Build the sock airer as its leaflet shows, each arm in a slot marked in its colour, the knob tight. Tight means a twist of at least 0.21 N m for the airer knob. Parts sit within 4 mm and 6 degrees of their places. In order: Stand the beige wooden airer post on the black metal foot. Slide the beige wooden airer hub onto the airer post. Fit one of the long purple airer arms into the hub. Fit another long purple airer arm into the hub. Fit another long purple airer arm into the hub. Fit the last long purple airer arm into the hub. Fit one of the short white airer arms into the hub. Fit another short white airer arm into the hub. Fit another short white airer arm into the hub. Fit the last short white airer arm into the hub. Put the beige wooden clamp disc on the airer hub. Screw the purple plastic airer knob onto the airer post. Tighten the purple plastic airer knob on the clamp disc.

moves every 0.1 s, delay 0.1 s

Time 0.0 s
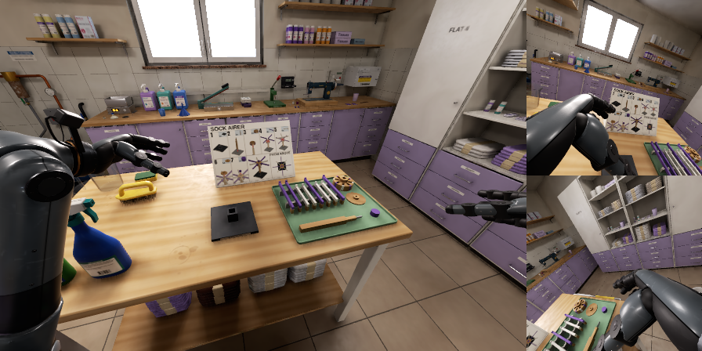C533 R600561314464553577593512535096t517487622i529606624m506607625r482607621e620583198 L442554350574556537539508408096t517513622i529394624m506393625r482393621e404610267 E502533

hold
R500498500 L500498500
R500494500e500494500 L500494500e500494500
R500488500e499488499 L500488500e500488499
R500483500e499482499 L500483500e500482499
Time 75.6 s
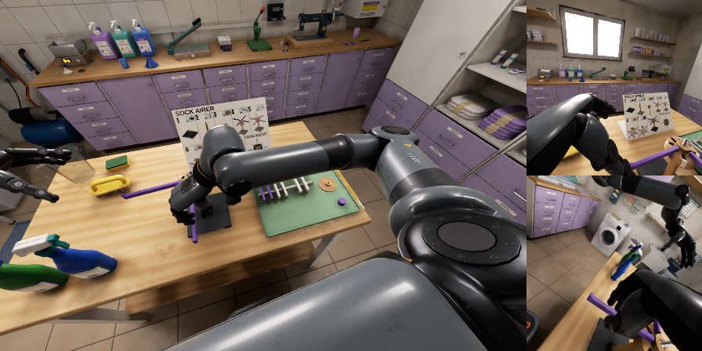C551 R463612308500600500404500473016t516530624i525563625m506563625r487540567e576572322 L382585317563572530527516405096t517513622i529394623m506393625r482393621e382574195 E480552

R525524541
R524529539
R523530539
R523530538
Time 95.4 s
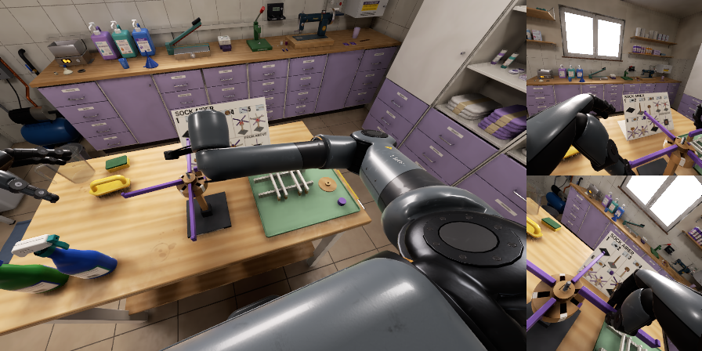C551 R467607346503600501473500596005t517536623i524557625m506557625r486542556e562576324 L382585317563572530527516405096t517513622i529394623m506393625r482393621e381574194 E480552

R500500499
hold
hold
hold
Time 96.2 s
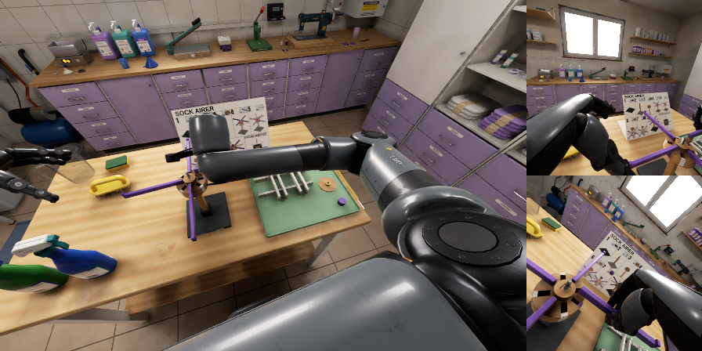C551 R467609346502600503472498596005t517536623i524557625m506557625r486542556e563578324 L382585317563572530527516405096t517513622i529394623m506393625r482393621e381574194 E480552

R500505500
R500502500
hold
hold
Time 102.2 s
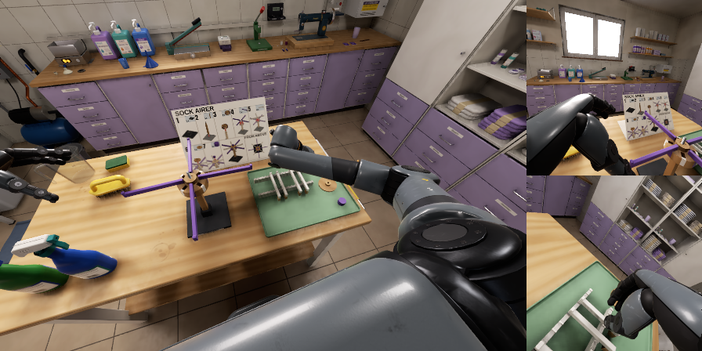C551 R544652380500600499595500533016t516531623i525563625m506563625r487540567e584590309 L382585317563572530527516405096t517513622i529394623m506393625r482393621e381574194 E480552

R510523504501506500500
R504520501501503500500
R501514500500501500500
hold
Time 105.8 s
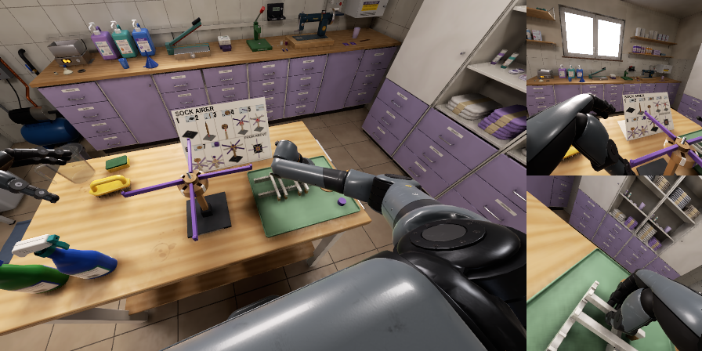C551 R547666381500600500597500526005t517536623i524558624m506558624r487541559e580594308 L382585317563572530527516405096t517513622i529394623m506393625r482393621e381574194 E480552

R491459498500498500500r500501498e509487505
R480457495500496500500
R469460492500493500500
R463463491500492500500
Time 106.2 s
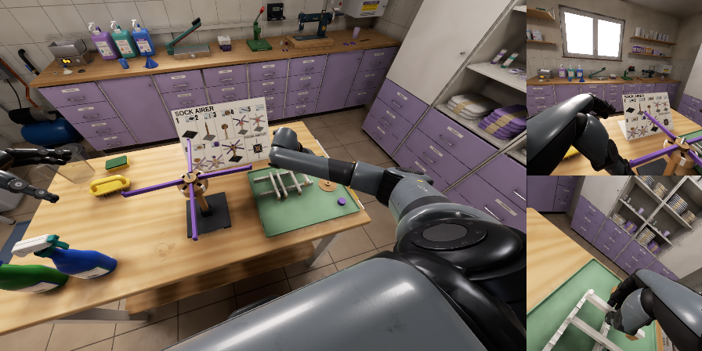C551 R541649379500600500595500530005t517536623i524558624m506558624r487542557e582590310 L382585317563572530527516405096t517513622i529394623m506393625r482393621e381574194 E480552

R461464490499492500500
R461463490499492500500e486489514
R461464490500491500500e489473521
R463464491500491500500e490460525
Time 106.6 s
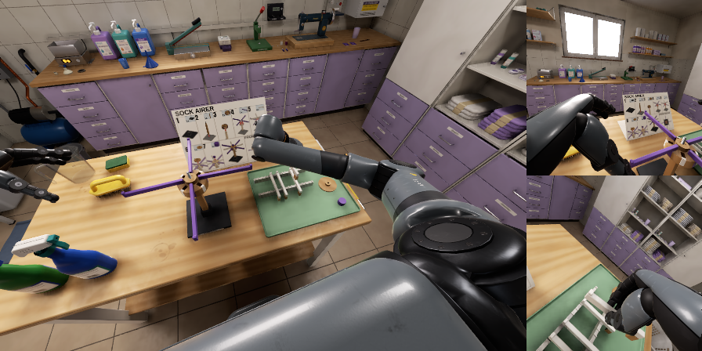C551 R524633375500600500591500542005t517536623i524558624m506558624r487542556e577584316 L382585317563572530527516405096t517513622i529394623m506393625r482393621e381574194 E480552

R463464490500492500500e487457524
R461466489499492500500e482459521
R459468489499492500500e477464518
R457470489500492500500e472469515
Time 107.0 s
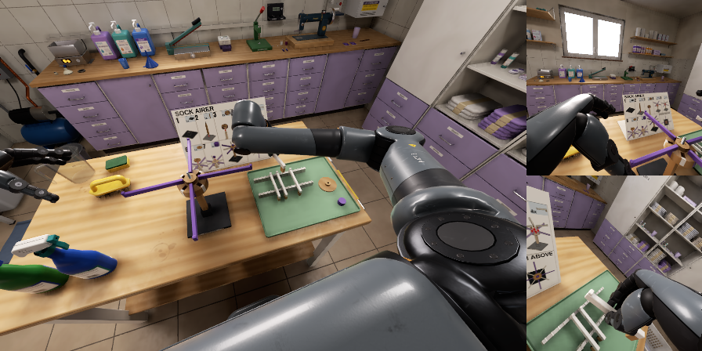C551 R508618371500600500585499553005t517536623i524558624m506558624r487542556e569567326 L382585317563572530527516405096t517513622i529394623m506393625r482393621e381574194 E480552

R455472489500491500500e469473512
R453476488499491501500e466472510
R452480488499491501500e465470507
R451483488500491500500e461465504
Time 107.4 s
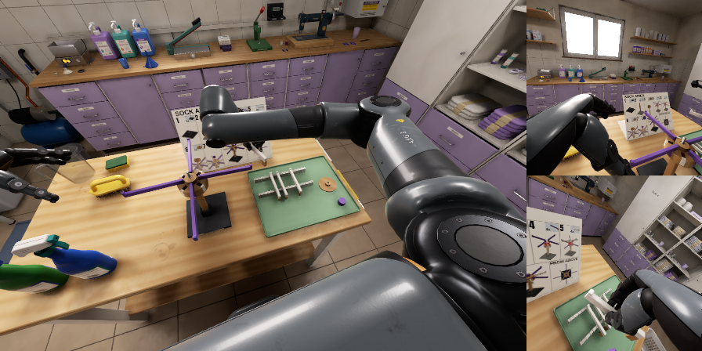C551 R488607366500600500577500563005t517536623i524558624m506558624r487542556e555554330 L382585317563572530527516405096t517513622i529394623m506393625r482393621e381573194 E480552

R450486487500491500500e458463501 Le500498500
R450490487500491501500e457464496
R449493487500491501500e455467491
R449496487500492500500e454478488
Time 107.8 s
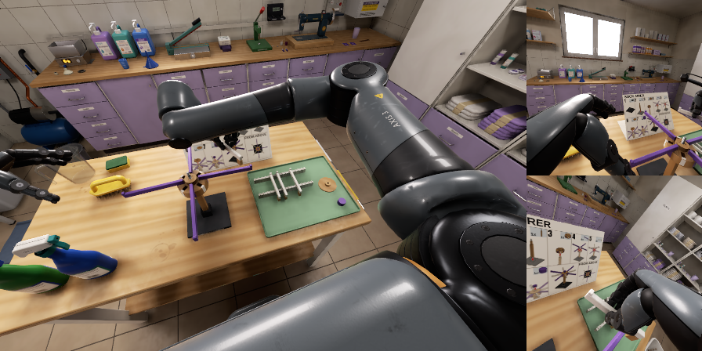C551 R467602361500600500568500573005t517536623i524558624m506558624r487542556e536539329 L382585317563572530527516405096t517513622i529394623m506393625r482393621e381574194 E480552

R449498487500492500500e456494487
R449500487500492501500e457503485
R449500488500492501500e458507482
R450500488500492501500e458508479
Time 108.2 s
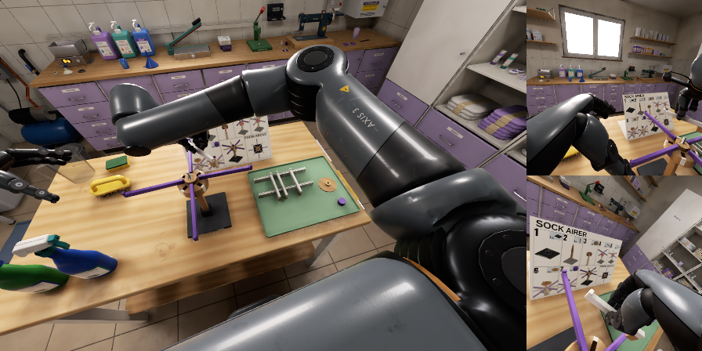C551 R445601356500600500559500581005t517536623i524558624m506558624r487542556e516539322 L382585317563572530527516405096t517513622i529394623m506393625r482393621e381573194 E480552

R452501488500492501500e460508476
R462505490501493501500e466508478
R473510493501495501500
R486514497
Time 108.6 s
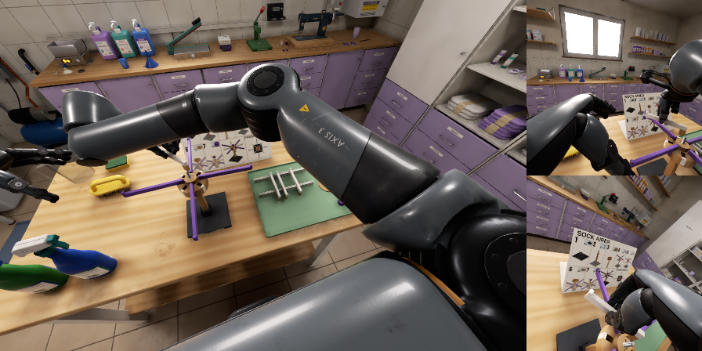C551 R425603351500600500550500587005t517536623i524558624m506558624r487542556e502542313 L382585317563572530527516405096t517513622i529394623m506393625r482393621e382573195 E480552

R496515499500499500500
R500510501
hold
R500500499500500501500
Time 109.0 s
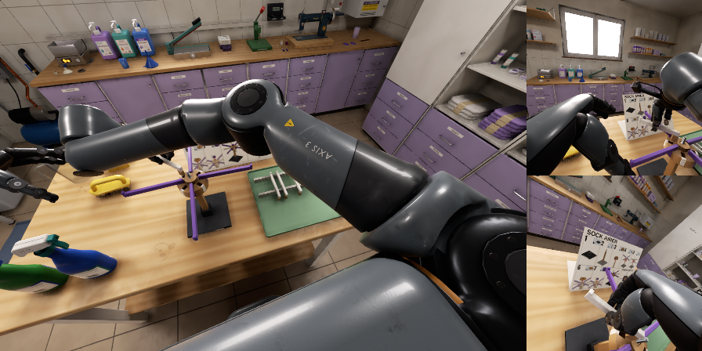C551 R423607351500600500549500587005t517536623i524558624m506558624r487542556e500545311 L382584317563572530527516405096t517513622i529394623m506393625r482393621e381573194 E480552

hold
hold
hold
R501500501
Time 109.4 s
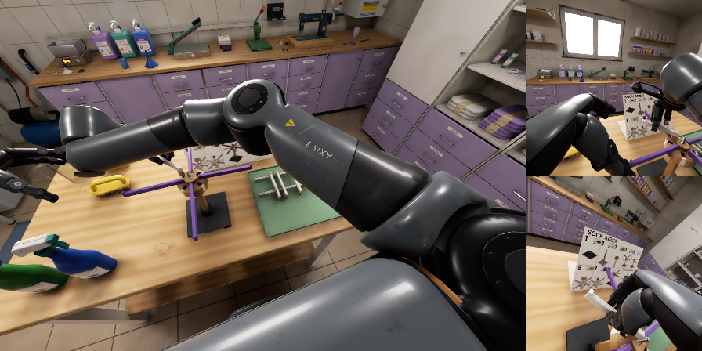C551 R423607351499600500549500587005t517536623i524558624m506558624r487542556e500545311 L382584317563572530527516405096t517513622i529394623m506393625r482393621e381573194 E480552

hold
hold
hold
R500503501501499499500
R499507502502499498500
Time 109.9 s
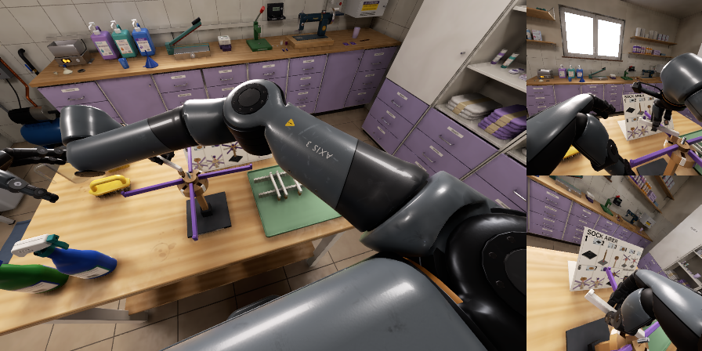C551 R424608351500600501549499587005t517536623i524558624m506558624r487542556e500545311 L382584317563572530527516405096t517513622i529394623m506393625r482393621e381573194 E480552

R499508502
R499507501501499499500
hold
hold
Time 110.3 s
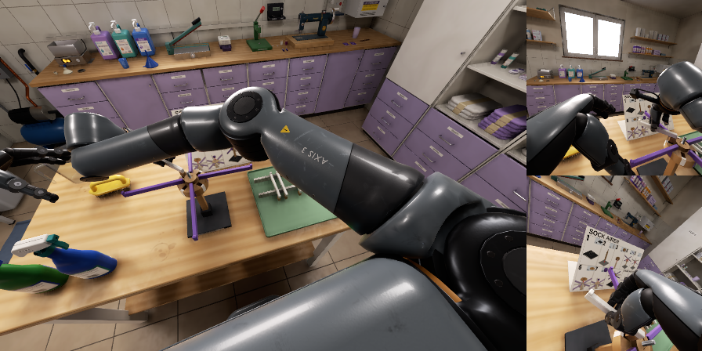C551 R423611352502600502548497588005t517536623i524558624m506558624r487542556e499547310 L382584317563572530527516405096t517513622i529394623m506393625r482393621e381573194 E480552

hold
hold
R500500500
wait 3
R501502500
R501504500500500501500
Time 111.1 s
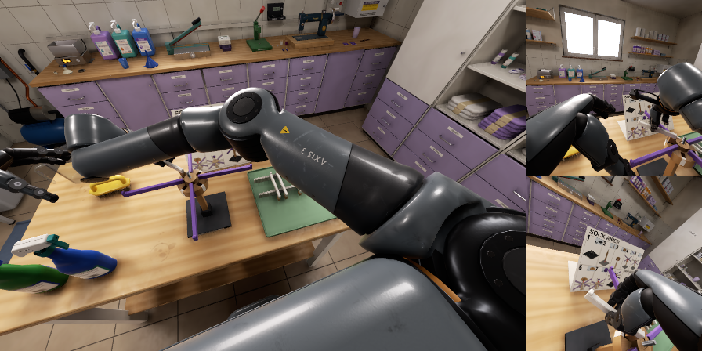C551 R423611352502600502548497588005t517536623i524558624m506558624r487542556e499547310 L382584317563572530527516405096t517513622i529394623m506393625r482393621e381573194 E480552

R500505500
R500505500
hold
hold
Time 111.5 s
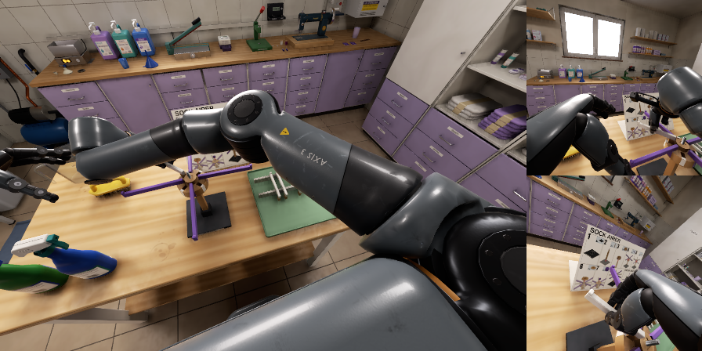C551 R423613352501600502548498588005t517536623i524558624m506558624r487542556e499548310 L382584317563572530527516405096t517513622i529394623m506393625r482393621e381573194 E480552

hold
R501500500
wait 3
R500504500
R500509500
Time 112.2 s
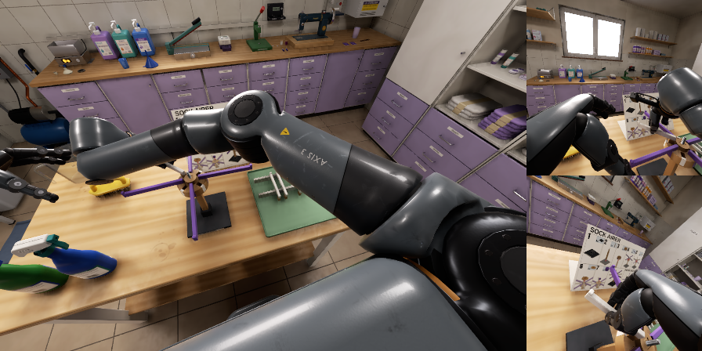C551 R423613352501600502548498588005t517536623i524558624m506558624r487542556e499549310 L382584317563572530527516405096t517513622i529394623m506393625r482393621e381573194 E480552

R500511499
R500509500
R501505500
R501502500
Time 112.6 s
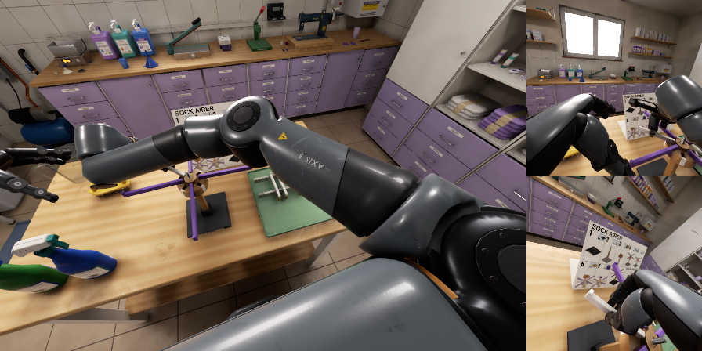C551 R423617352501600502548497588005t517536623i524558624m506558624r487542556e498551310 L382584317563572530527516405096t517513622i529394623m506393625r482393621e381573194 E480552

hold
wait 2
Rt501507498i500496499m500497499
Rt499500500i500499500m500499500
Rt500499500i500501500m500501500
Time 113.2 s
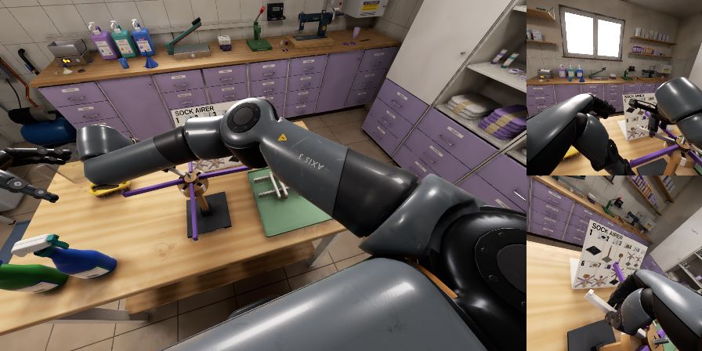C551 R423618352501600502548497588006t517536623i524558625m506558625r487542556e499551310 L382584317563572530527516405096t517513622i529394623m506393625r482393621e381573194 E480552

Rt500499500i500502500m500502500
Rt500498500i500502500m500503500
Rt500498500i500503500m500503500
Rt500497500m500503500
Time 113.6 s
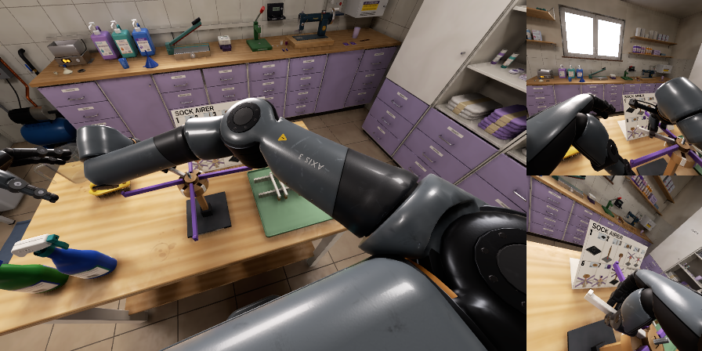C551 R423618352501600502548498588010t517533624i525560625m506560625r487542556e498551310 L382584317563572530527516405096t517513622i529394623m506393625r482393621e381573194 E480552

Ri500502500r500499504
Ri500502500r500499505
Rr500499505
Rr500499506
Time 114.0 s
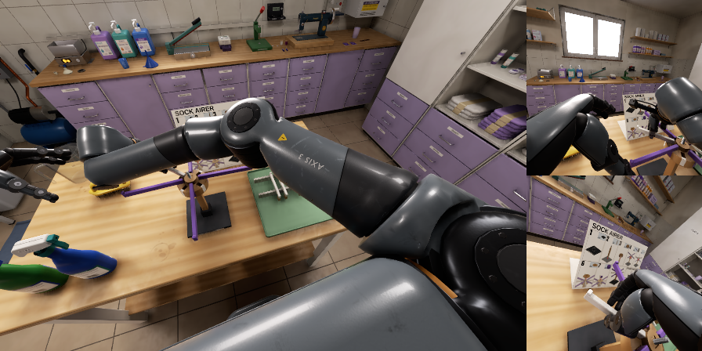C551 R423618352501600502548498588015t517531624i525563625m506563625r487541560e499551310 L382584317563572530527516405096t517513622i529394623m506393625r482393621e381573194 E480552

Rr500499505
R500494500
R500485500r500500502
R509480503499502499500
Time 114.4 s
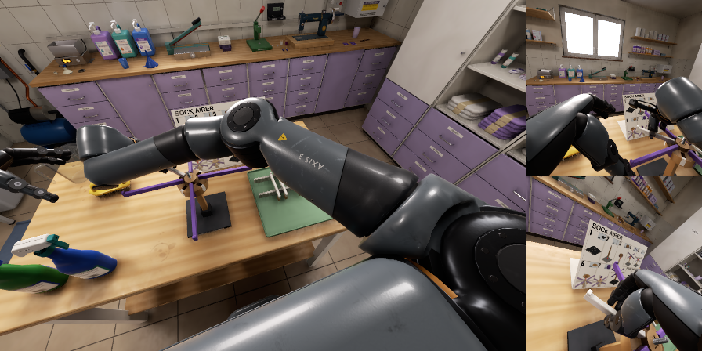C551 R423615352501600502547498588016t517531624i525563625m506563625r487540566e499550310 L382584317563572530527516405096t517513622i529394623m506393625r482393621e381573194 E480552

R526483507499505499500e521483518 Le500499500
R540490511499508500500e532485526
R549498515499509500500e539489527
R552505515498510500500e539494524
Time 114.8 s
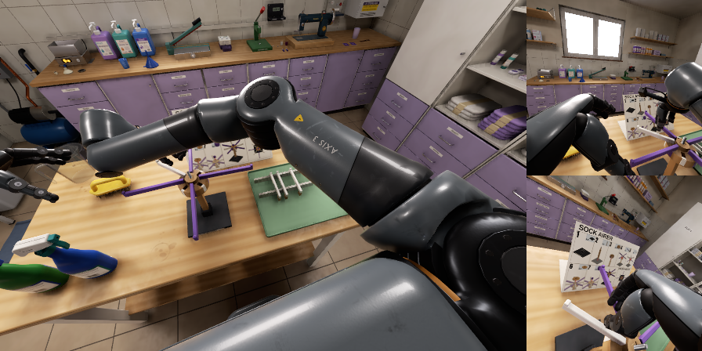C551 R435610355502600501555498584016t517531624i525563625m506563625r487540566e512544320 L382585317563572530527516405096t517513622i529394623m506393625r482393621e382573195 E480552

R552510514499510500500
R550516512499510499500
R548520511499510499500
R547522511500510499500
